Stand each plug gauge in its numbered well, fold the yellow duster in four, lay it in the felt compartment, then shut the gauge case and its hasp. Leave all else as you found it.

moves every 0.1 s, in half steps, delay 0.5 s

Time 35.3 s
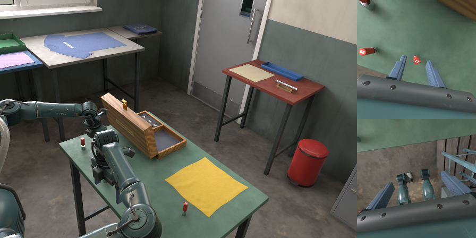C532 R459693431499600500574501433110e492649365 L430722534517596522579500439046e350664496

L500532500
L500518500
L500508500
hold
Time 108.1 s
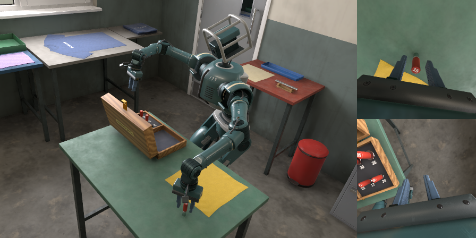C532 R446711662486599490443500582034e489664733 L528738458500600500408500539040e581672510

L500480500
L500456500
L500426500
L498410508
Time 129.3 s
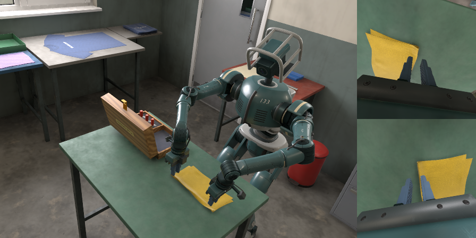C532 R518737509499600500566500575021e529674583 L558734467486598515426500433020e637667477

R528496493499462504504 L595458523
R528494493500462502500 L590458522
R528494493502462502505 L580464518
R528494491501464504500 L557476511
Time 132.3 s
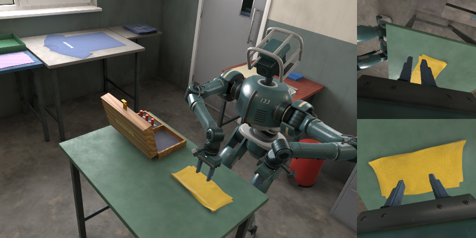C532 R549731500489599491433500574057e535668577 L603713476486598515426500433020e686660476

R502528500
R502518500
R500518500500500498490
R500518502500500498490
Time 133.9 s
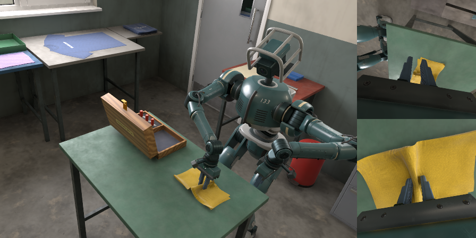C532 R550748501489599490435500576019e536676576 L603713476486598515426500433020e686660476

R502516502500500498495
R502508502500500500495
R502496502
R502480500
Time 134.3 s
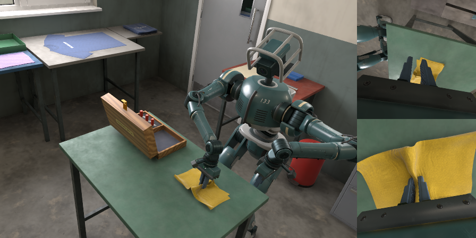C532 R550748501489599490435500576010e536676576 L603713476486598515426500433020e686660476

R500462500
R498462500
R498472500
R500486500
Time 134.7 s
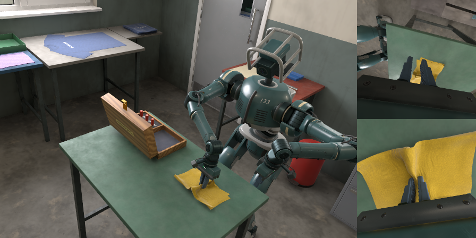C532 R550748501489599490435500576009e536676576 L603713476486598515426500433020e686661476

R500494500
hold
hold
R500488502
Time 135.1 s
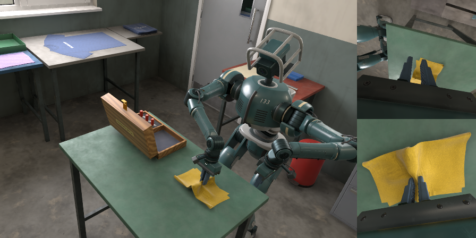C532 R550741501489599491435500576009e535673576 L603713476486598515426500433020e686660476

R499474504502500498500
R497450506503498496500
R497430507503498496500
R496416511505500497500
R495414515505500495500
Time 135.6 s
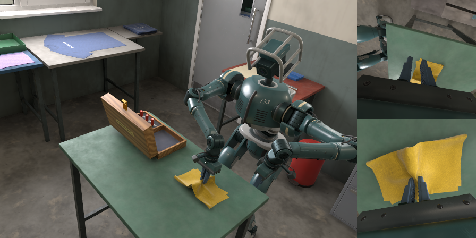C532 R550740501489599491435500576009e535672576 L603713476486598515426500433020e686660476

R487420524505498495500
R481432537505498495500
R473454556
R464478570503500496500
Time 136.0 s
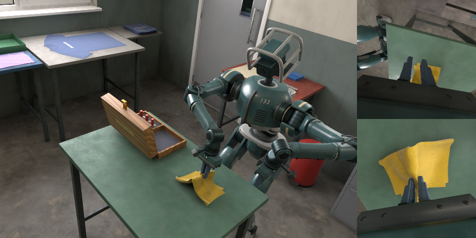C532 R550730502491599492435500576009e534667578 L603713476486598515426500433020e686660476

R460498578505500497500
R460508580505500497500
R460510580505498497500e456502577
R458512579503498496500e463500574
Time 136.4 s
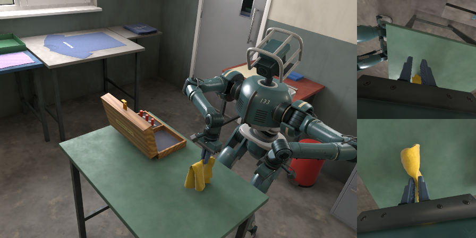C532 R547713508495600495434500575009e531659582 L603713476486598515426500433020e686660476

R458512577503500496500
R458514577503500496500
R457516573503500496500
R454518568
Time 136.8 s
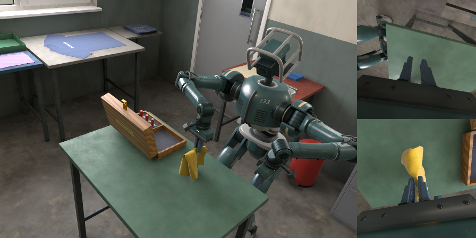C532 R540711523497600497434500575009e521658596 L603713476486598515426500433020e686660476

R451522564502500498500
R450526559
R450528557
R450528556
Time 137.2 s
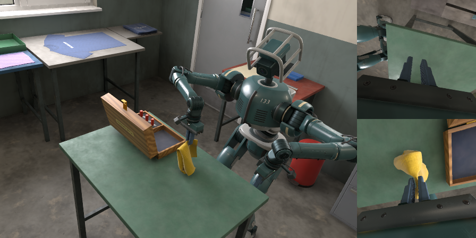C532 R531713540499600499433500575009e514659613 L603713476486598515426500433020e686660476

R451530554
R451532552e501514549
R454532548e503512549
R456532546e504512544
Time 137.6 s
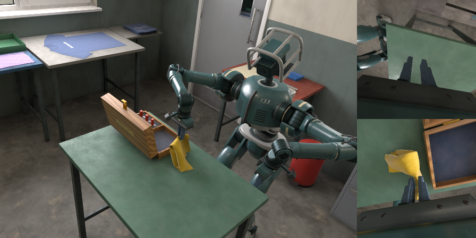C532 R521718554500600500433501575009e510663628 L603713476486598515426500433020e686660476

R458536547
R459536545
R461534541
R464532540
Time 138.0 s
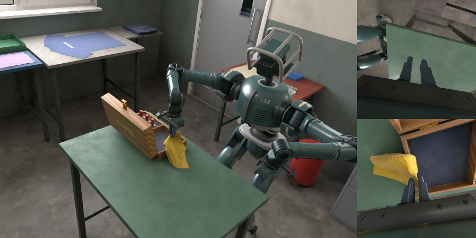C532 R511725566501600500433500574009e510667640 L603713476486598515426500433020e686660476

R464532538
R466530536
R469528535
R471528533
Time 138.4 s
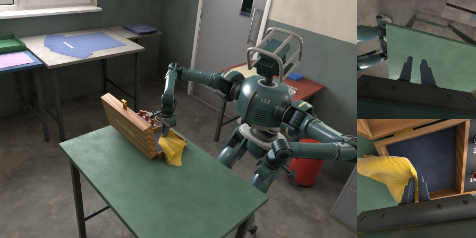C532 R501732576500600500433501575009e511670649 L603713476486598515426500433020e686660476

R476524528
R482518521500500500511
R490508510
hold
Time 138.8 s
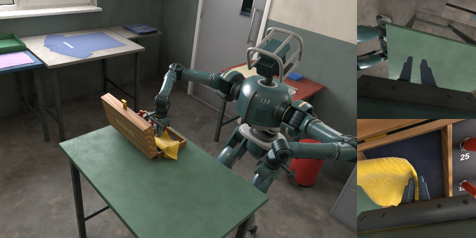C532 R495738583500600500433500575009e512673655 L603713476486598515426500433020e686660476

R500500500
R498498500
R495490503
R493476507
